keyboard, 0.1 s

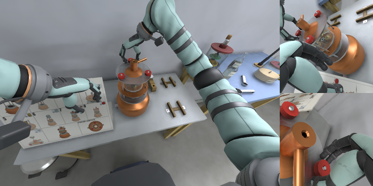R -26 249 387, 1 100 8, -100 1 -3, 34, tips 12 16 104, 20 62 105, 5 62 105. L -133 242 142, 0 100 0, -57 0 -82, 36, tips 13 -15 104, 20 -64 106, 6 -63 105. Base. Head -14 37. Camera 525, 5 79 62, 100 -6 0

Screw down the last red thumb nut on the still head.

R> a6 s4 k1
